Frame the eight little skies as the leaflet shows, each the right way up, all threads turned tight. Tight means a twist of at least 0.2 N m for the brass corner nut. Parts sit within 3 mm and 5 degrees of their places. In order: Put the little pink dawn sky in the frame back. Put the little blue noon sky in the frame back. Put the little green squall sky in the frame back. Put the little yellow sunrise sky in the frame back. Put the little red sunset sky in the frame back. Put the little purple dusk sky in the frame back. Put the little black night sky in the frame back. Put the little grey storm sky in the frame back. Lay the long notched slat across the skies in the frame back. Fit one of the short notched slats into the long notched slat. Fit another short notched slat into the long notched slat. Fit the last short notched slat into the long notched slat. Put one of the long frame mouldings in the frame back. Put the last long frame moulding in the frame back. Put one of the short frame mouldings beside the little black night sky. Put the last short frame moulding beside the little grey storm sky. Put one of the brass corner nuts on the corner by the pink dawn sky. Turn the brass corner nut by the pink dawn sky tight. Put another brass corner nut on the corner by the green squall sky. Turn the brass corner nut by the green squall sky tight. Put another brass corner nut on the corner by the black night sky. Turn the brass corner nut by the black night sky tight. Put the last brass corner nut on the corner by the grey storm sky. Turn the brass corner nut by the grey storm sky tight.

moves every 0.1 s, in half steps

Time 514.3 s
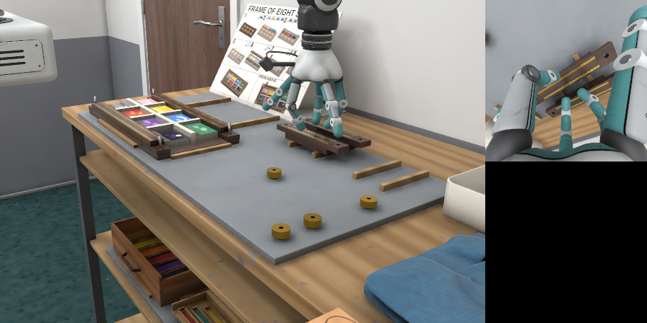C521 R537574501500600500583500555043t500470646i612464630m517523647r483524647l388464629e467444468

hold
R499498499500500500500
R499500499
R496504499
R496508499
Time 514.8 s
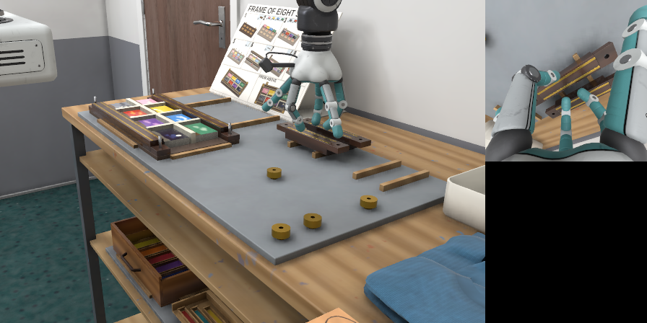C521 R537575501500600500583500555043t500470646i612464630m517523647r483524647l388464629e467445469

R497508500
R499508499
R499510499
R499510499
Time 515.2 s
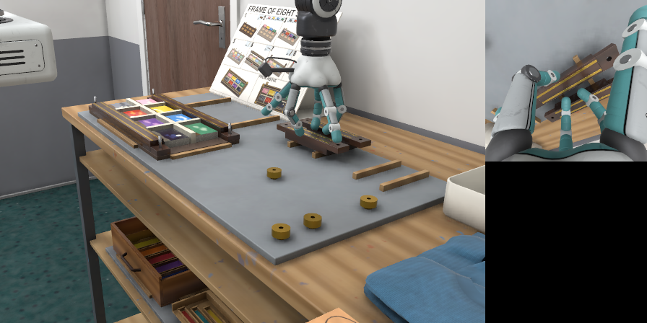C521 R537577501500600500583500555043t500470646i612464630m517523647r483524647l388464629e468446469

R499510499
R499510499
R499510499
R499506499
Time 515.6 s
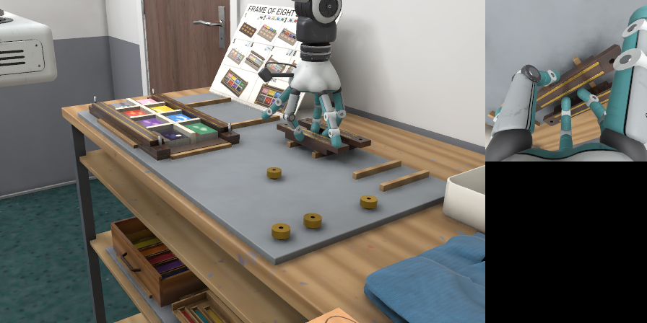C521 R537580501500600500583500555043t500470646i612464630m517523647r483524647l388464629e469448469

hold
Rm499499500r501499500
Rt500503501m497496500r503496500
Rt500504501m497495500r504495500
Rt500505500m497495499r504495499
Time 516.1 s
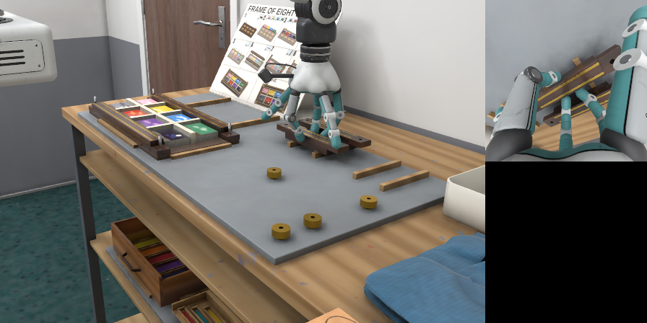C521 R537580501500600500583500555035t500473647i612464630m515520647r485520647l388464629e469448469

Rt500506500m497495500r504495500
Rt500506500m497496500r503495500
Rt500502499m499499499r501499499
Rt500504497m498497497r502497497l501500501
